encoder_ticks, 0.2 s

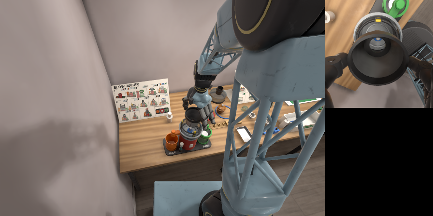R joints -30 13 -30 130 10 40 132, 521 23 346, -1 -1 -100, -75 -66 2, 95, tips 0 -61 176, 30 102 174, 0 57 178, -30 94 176. Torso joints 597. Base. Camera 18 203 985, 65 -1 -76, -1 -100 0
1702,2201,1706,3523,2156,2500,3555,95,0,-61,176,30,102,174,0,57,178,-30,94,176,597,0,0,2048

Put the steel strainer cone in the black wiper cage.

1704,2208,1709,3525,2162,2493,3550,80,0,-47,176,30,107,170,0,37,177,-30,95,176,597,0,0,2048
